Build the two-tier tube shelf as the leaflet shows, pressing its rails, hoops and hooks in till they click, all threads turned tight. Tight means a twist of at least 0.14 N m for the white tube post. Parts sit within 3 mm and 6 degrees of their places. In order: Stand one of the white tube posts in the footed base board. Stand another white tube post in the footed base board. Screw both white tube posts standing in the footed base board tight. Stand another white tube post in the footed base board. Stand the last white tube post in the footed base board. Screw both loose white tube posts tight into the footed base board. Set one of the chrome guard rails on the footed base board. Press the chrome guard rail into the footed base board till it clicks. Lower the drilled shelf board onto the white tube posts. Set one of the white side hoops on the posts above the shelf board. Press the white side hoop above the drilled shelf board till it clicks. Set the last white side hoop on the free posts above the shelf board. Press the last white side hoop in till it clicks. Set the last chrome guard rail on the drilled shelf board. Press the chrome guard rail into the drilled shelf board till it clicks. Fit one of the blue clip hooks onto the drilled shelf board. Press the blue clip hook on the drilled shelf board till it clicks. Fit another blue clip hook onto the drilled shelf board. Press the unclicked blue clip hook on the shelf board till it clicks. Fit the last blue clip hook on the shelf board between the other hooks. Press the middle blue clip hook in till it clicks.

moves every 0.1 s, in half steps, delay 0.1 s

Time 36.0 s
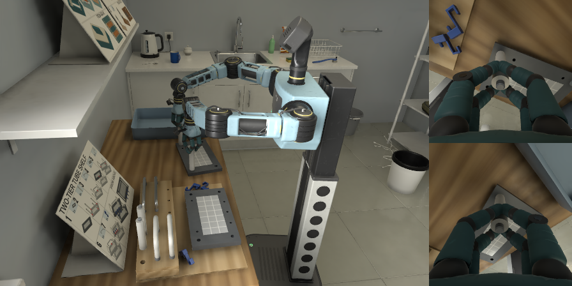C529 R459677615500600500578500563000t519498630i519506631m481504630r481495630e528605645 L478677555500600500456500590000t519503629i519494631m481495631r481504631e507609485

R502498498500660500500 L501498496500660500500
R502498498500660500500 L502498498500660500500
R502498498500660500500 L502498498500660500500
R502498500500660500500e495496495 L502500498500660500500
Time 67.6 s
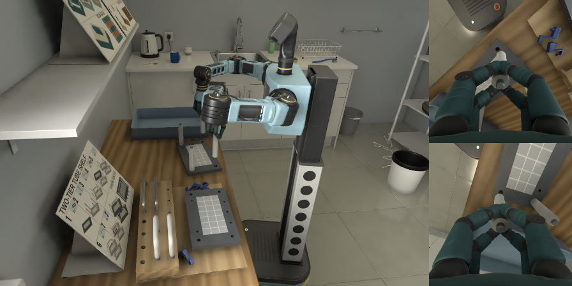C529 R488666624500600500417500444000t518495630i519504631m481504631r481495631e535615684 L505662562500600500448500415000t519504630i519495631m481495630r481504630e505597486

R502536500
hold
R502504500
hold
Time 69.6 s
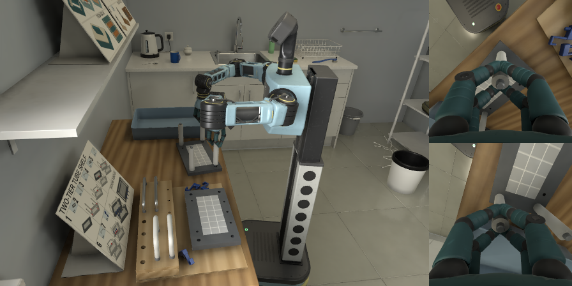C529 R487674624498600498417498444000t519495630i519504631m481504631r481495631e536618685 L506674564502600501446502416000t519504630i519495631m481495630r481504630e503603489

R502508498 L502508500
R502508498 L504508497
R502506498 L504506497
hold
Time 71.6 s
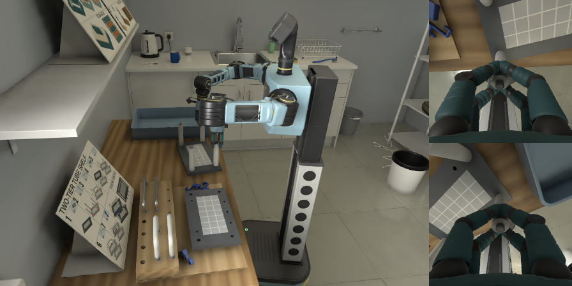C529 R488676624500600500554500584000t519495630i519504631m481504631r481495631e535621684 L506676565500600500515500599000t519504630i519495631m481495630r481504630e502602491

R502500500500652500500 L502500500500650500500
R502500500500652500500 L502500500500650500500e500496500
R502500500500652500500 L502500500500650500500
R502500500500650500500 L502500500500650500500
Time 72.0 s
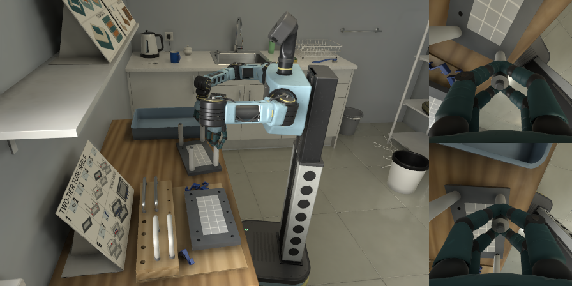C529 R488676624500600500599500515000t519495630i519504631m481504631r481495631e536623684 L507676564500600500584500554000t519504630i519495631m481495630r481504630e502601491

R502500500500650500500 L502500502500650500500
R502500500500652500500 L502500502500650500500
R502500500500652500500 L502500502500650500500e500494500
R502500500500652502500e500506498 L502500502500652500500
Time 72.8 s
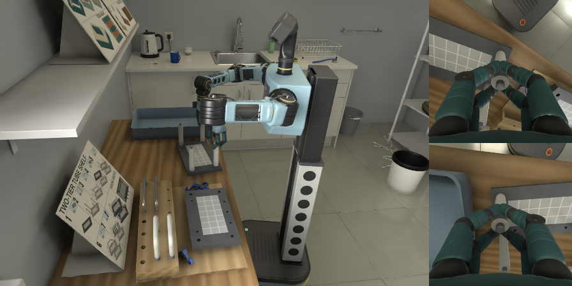C529 R488676624500600500513500401000t519495630i519504631m481505631r481495631e536626683 L507676564500600500552500415000t519504630i519495631m481495630r481505630e502601491

R502500500500558500500t500491501i500510500m500509500r500491500 L502500502500558500500t500509501i500491500m500491501r500509501
hold
Rt500497501 Lm500495501
hold
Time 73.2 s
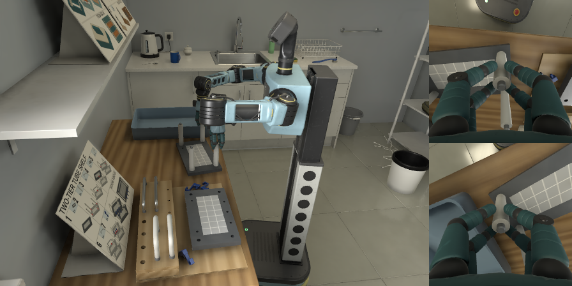C529 R488676624500600500478500403012t519486631i519514631m481513631r481487631e536627683 L507676565500600500519500402011t519514631i519487631m481487631r481513631e502601491

hold
hold
R502498500500450500500 L502498500500450500500
R502496500500400500500 L504498499500400500500
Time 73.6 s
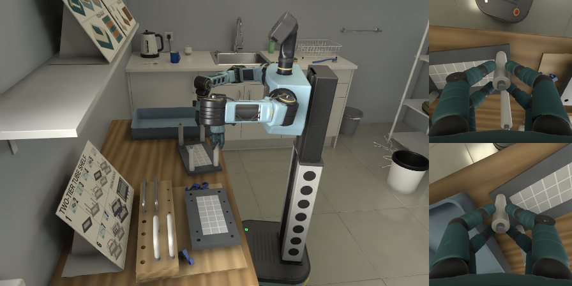C529 R488676624500600500478500402012t519486631i519514631m481514631r481486631e536627683 L507676565500600500520500402012t519514631i519486631m481486631r481514631e502601491

R504496499500360500500 L504498499500358500500e500496500
R504498499500346500500 L502498498500346500500
R502498500500344500500e499486504 L502498498500342500500
R502498500500342500500 L502498498500342500500
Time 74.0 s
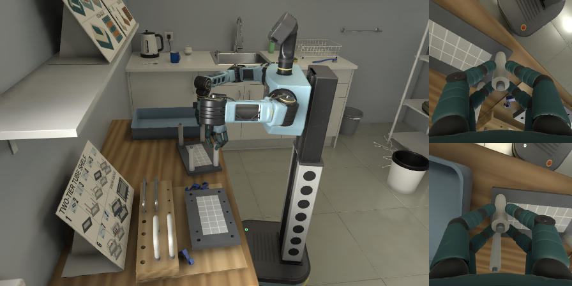C529 R488676624500600500559500420012t519486631i519514631m481514631r481486631e536625683 L507676565500600500587500451012t519514631i519486631m481486631r481514631e502601491

R502498500500342500500 L502500500500340500500
R502498498500340500500 L502500500500340500500
R502500498500340500500 L502500500500340502500
R502500500500340500500 L502498498500342502500
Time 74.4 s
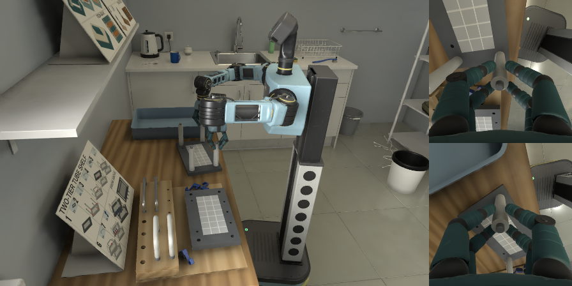C529 R488676624500600500599500485012t519486631i519514631m481514631r481486631e536624684 L507676565500600500596500527012t519514631i519486631m481486631r481514631e502601491

R502500500500342500500 L502500498500342502500e500500500
R502498500500342500500 L502500498502342500500
R502498498500342502500e496484501 L502500500502342500500
R502498498500340502500 L504498499500342500500
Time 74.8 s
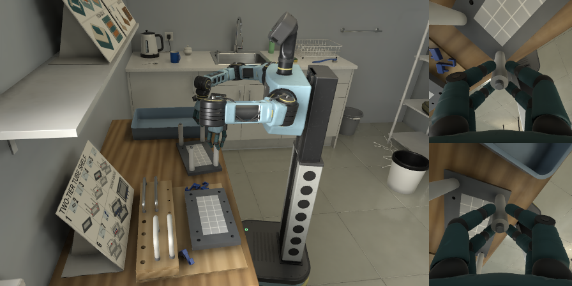C529 R488676624500600500566500575012t519486631i519514631m481514631r481486631e535622684 L507676565500600500529500596012t519514631i519486631m481486631r481514631e502602491

R502498500500340500500 L504498499500340500500
R504498499500342500500 L504500499500340500500e499500504
R502498500500342500500 L502500500500340500500
R502500500500342500500t500505500i500495500m500496500r500504500 L502500498500342500500t500496500i500505500m500505500r500495500
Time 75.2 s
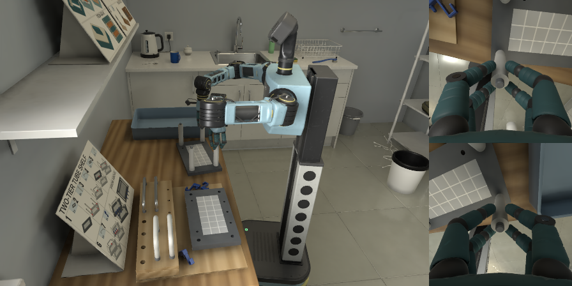C529 R488676624500600500482500598012t519486631i519514631m481514631r481486631e535620684 L507676565500600500443500582012t519514631i519486631m481486631r481514631e502602491

R502500500500340500500 L502500498500342500500
R502498500500342500500t500505500m500496500r500504500 L502498498500342502500t500496500i500505500r500495500
R502498498500342500500t500505500i500495500m500496500r500504500 L502498500500342500500t500495500i500505500m500505500r500495500e500502500
R502498500500342500500t500505500i500495500m500496500r500504500 L502498500500340500500i500505500m500505500r500495500
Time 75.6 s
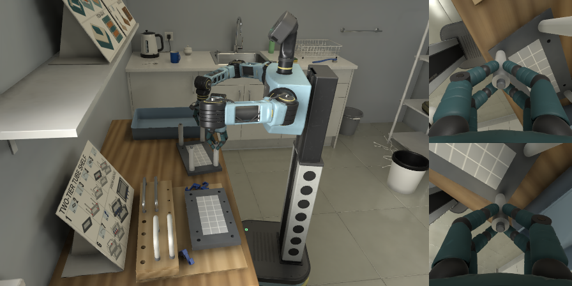C529 R488676624500600500412500548001t519492631i519509631m481510631r481490631e535619684 L507676565500600500400500507002t519509631i519492631m481491631r481509631e502603490

R502500500500340500500i500495500m500496500r500504500 L502500500500340500500t500495500m500505500r500495500
R502498500500356500500m500496500r500504500 L502500500500356500500t500494497i500509496m500509496r500490496
R502500500500440500500t500507497i500490496m500492497r500509497 L502500500500440500500t500482490i500526484m500526484r500473483
R502500500500538500500t500518490i500473484m500476485r500525485 L502500500500538500500t500473482i500538470m500538470r500462469e500496500
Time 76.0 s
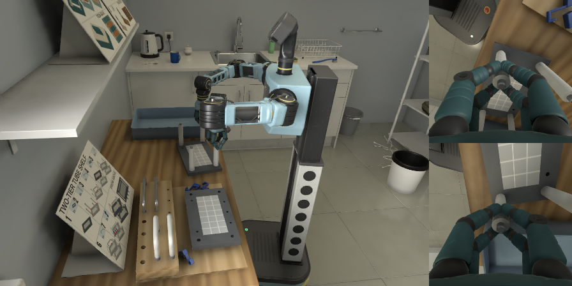C529 R488676624500600500404500473000t519495631i519507632m481507631r481494631e535619684 L507676565500600500424500435000t519506630i519495631m481494631r481505631e502604490

R502500500500614500500t500526482i500462470m500464472r500536472e498500498 L502500500500614500500i500537469m500538469r500462468
R502498500500646500500t500527482i500462469m500464471r500536471 L502498500500648500500t500478487i500532477m500532477r500468476
R502498500500656500500t499528480i500460465m500462468r500538467 L502498500500656500500t499476485i500535473m500535473r500464472
R502498500500658500500 L502498500500658500500t499474482i500538468m500538468r500462467
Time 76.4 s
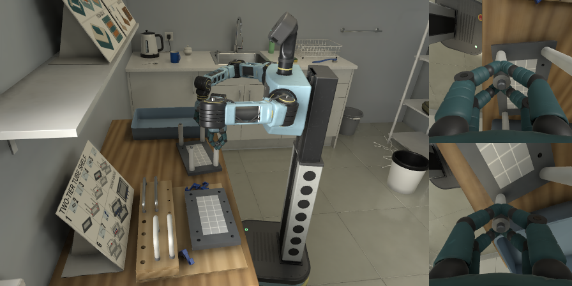C529 R488676624500600500409500541000t519497630i519506631m481505630r481496630e535619684 L507676564500600500400500500000t519505630i519495630m481495630r481505631e502603490

R502500500500660500500 L502500500500658500500t499473481i500539466m500539466r500460465e500494500
R502500500500660500500 L502500502500660500500
R502498500500660500500 L502500502500660500500
R502498502500658500500 L502498502500660500500
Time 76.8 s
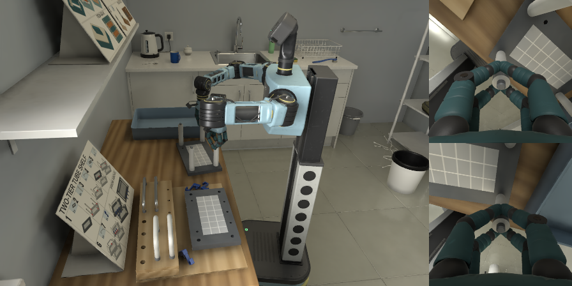C529 R488676624500600500475500597000t519497630i519506631m481505630r481496630e535621684 L507676564500600500437500578000t519504630i519495630m481495630r481504631e502602491

R504498501500658500500 L502498502500660500500
R504498499500658500500 L502500502500658500500e499494504
R504500499500660500500 L502500502500658500500
R504500499500660500500 L502500500500658500500
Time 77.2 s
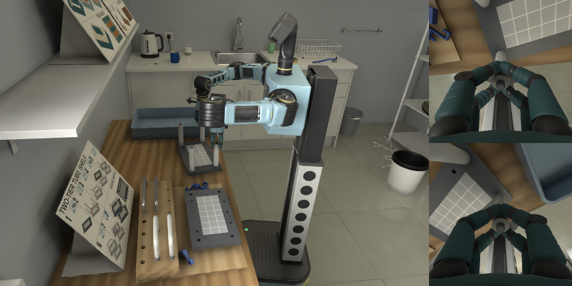C529 R488676624500600500560500580000t519497630i519506631m481505630r481496630e536622684 L507676565500600500521500598000t518504630i519495630m481495630r481504631e502602491

R504500499502660500500 L504500499500660500500
R504498499502658500500 L502500500500660500500
R502498500500658500500e498506498 L502500500500660500500
R502498500500658500500 L502500500500660500500e500496502
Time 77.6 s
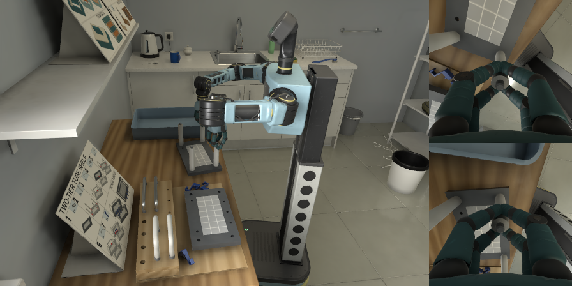C529 R488676624500600500600500503000t519497630i519506631m481505630r481496630e536624684 L507676565500600500590500544000t518504630i519495630m481495630r481504631e502602491

R502498500500660500500 L502498500500658500500
R502498500500660500500 L502498500500658500500
R502500500500660500500 L502500500500658500500
R502500500500660500500t500527481i500460466r500537468 L502500500500660500500t500474482i500539467m500538467r500461466
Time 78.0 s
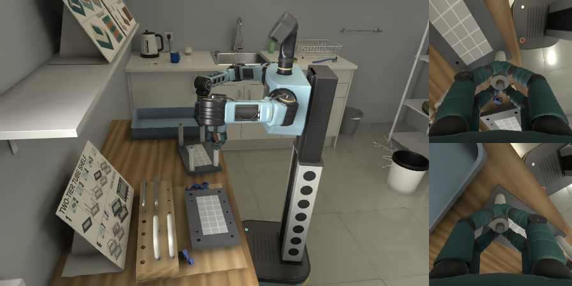C529 R488677624500600500565500424000t519497630i519506631m481505630r481496630e536625683 L507677564500600500591500458000t518505630i519495630m481495630r481504631e502601491

R502500500500660500500t500519487i500469477m500471479r500529478 L502500500500660500500t500481488i500530478m500530478r500470477e500494502
R502498500500650500500t500503497i500489493m500491494r500509494 L502500500500652500500t500497497i500509493m500509493r500491493
R502498502500608500500t500491500i500506499m500507500r500492500 L502498502500610500500t500508501i500492500m500493500r500508500
R504498501500560500500t500490501i500509500m500509501r500490501 Lt500509502i500491501m500491501r500509501
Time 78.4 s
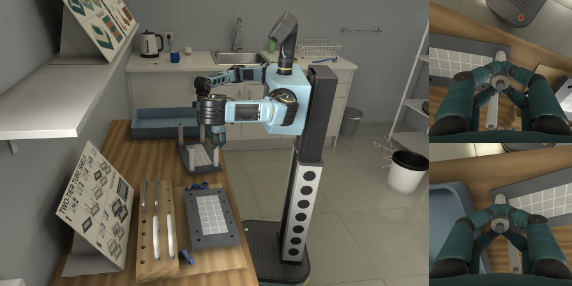C529 R488677624500600500488500401000t519493630i519506630m481507630r481494630e536627683 L507677565500600501529501404000t519507629i519494630m481494629r481507630e502601491

L502498500498522500500t500507502r500507501
Li500495501m500495501
hold
hold
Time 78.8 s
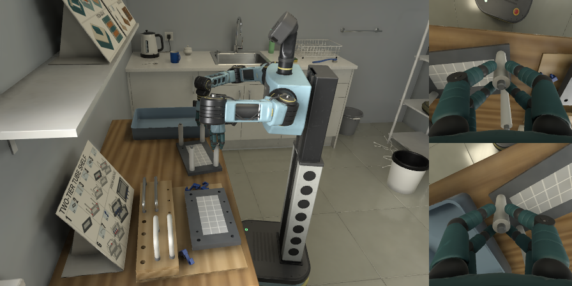C529 R488677624500600500478500403012t519486631i519514631m481514631r481486631e536627683 L507676565500600500520500402011t519514631i519487631m481487631r481514631e502600491

hold
R502500498500450500500 L504500499500450500500
R502500500500402500500 L504500501502400500500
R502500500500360500500 L504500501502360500500
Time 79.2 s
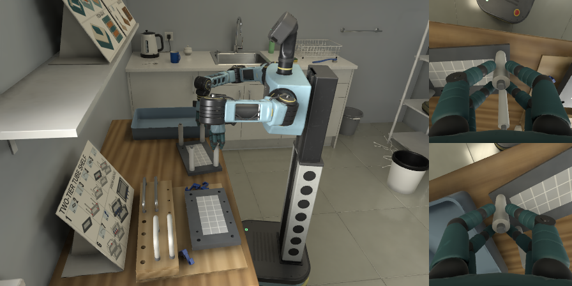C529 R488677624500600500499500400013t519486631i519515631m481514631r481486631e536627683 L507677565500600500540500408012t519514631i519486631m481486631r481514631e502601492

R502498500500346502500 L502500500502346500500e500502502
R502498500500342500500 L502498498500342500500
R502498500500342500500 L502498498500342500500
R502498498500342500500 L502498498500342500500
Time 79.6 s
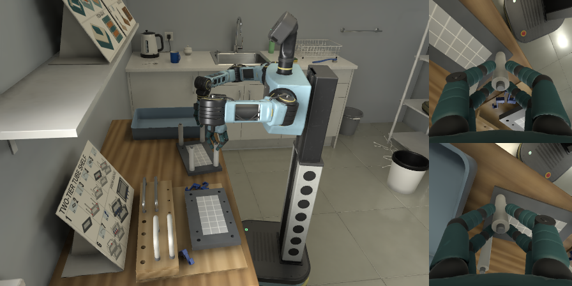C529 R488677624500600500576500435013t519486631i519515631m481514631r481486631e536625683 L507677565500600500596500472012t519514631i519486631m481486631r481514631e502601491

R502498498500342502500e494486499 L502500500500342502500
R502500498500340502500 L502500500500340502500
R502498500500340500500 L502500500500340502500e500500498
R502500500500340500500 L502498498500340500500
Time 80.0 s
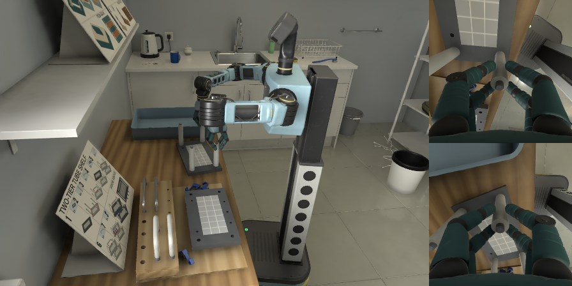C529 R488677624500600500598500518013t519486631i519515631m481514631r481486631e536623684 L507677565500600500582500557012t519514631i519486631m481486631r481514631e502602491

R502498500500342500500 L502498498500342500500
R502500500500342500500 L502500498500342500500
R502498500500342500500 L504500499500342500500e500502498
R502498500500342502500 L502500500500340502500
